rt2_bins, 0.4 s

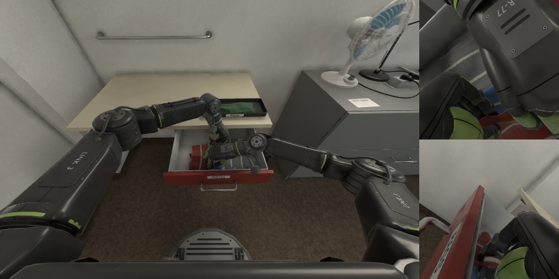R 414 -3 719, 2 41 -91, -1 91 41, 3, tips 15 33 123, 22 50 126, 5 52 125, -13 57 123, -29 56 110. L 518 -21 730, 0 40 -92, -3 92 40, 2, tips 15 -36 124, 21 -53 125, 4 -54 125, -13 -56 122, -29 -57 110. Base. Head 0 49. Camera 101 -1 1246, 66 0 -75, 0 -100 0

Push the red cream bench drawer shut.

0 128 124 131 122 128 126 169 127 124 128 127 134 127 127 134 128 129 129 126 129 132 127 127 126 128 121 127 128 169 128 133 128 128 121 128 129 123 128 129 125 128 129 123 127 128 128 128 128 128
